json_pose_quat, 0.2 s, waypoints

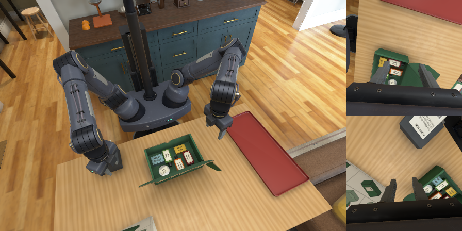R 484 -264 228, -3 0 -100, -78 63 2, 35. L 492 175 253, -1 0 -100, 98 21 -1, 65. Base. Camera 847 -93 901, -60 16 -78, 34 94 -6
{"right": {"position": [0.484, -0.264, 0.228], "rotation": [0.014, 0.429, -0.903, -0.006], "gripper": 0.035}, "left": {"position": [0.492, 0.175, 0.253], "rotation": [0.001, -0.628, -0.778, 0.004], "gripper": 0.065}, "base": [0.000, 0.000, 0.000]}

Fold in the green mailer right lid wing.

{"right": {"position": [0.527, -0.229, 0.238], "rotation": [0.011, 0.532, -0.846, -0.010]}, "left": {"position": [0.512, 0.182, 0.254], "rotation": [0.003, -0.718, -0.696, 0.008]}, "base": [0.000, 0.000, 0.001]}
